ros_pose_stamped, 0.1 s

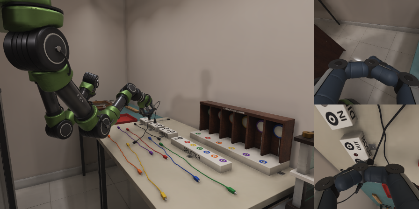R 652 231 105, 40 33 -85, -91 26 -33, 0, tips 0 -8 144, 12 -22 97, -12 12 143. L 287 566 175, -54 62 -57, 84 37 -39, 0, tips 0 11 145, 12 21 98, -12 -25 146. Base. Camera 75 -894 419, 48 86 -19, 87 -49 0
right_pose: {position: {x: 0.6515, y: 0.2311, z: 0.1047}, orientation: {x: -0.610, y: 0.745, z: -0.001, w: 0.270}}
right_gripper: {position: 0.0000}
right_thumb: {thumb_x: 0.0000, thumb_y: -0.0078, thumb_z: 0.1436}
right_index: {index_x: 0.0115, index_y: -0.0218, index_z: 0.0974}
right_middle: {middle_x: -0.0115, middle_y: 0.0120, middle_z: 0.1428}
left_pose: {position: {x: 0.2871, y: 0.5665, z: 0.1753}, orientation: {x: -0.557, y: -0.691, z: -0.082, w: 0.454}}
left_gripper: {position: 0.0000}
left_thumb: {thumb_x: 0.0000, thumb_y: 0.0105, thumb_z: 0.1450}
left_index: {index_x: 0.0115, index_y: 0.0214, index_z: 0.0975}
left_middle: {middle_x: -0.0115, middle_y: -0.0246, middle_z: 0.1465}
base: {forward: 0.0000, left: 0.0000, turn_left: 0.000}

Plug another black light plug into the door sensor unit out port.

right_pose: {position: {x: 0.7160, y: 0.2405, z: 0.0861}, orientation: {x: -0.602, y: 0.741, z: 0.026, w: 0.296}}
right_thumb: {thumb_x: 0.0000, thumb_y: 0.0078, thumb_z: 0.1358}
right_index: {index_x: 0.0115, index_y: -0.0220, index_z: 0.0973}
right_middle: {middle_x: -0.0115, middle_y: -0.0096, middle_z: 0.1309}
left_pose: {position: {x: 0.2873, y: 0.5666, z: 0.1755}, orientation: {x: -0.557, y: -0.691, z: -0.082, w: 0.454}}
left_thumb: {thumb_x: 0.0000, thumb_y: 0.0105, thumb_z: 0.1456}
left_index: {index_x: 0.0115, index_y: 0.0217, index_z: 0.0978}
left_middle: {middle_x: -0.0115, middle_y: -0.0245, middle_z: 0.1465}
base: {forward: 0.0001, left: 0.0001, turn_left: 0.000}
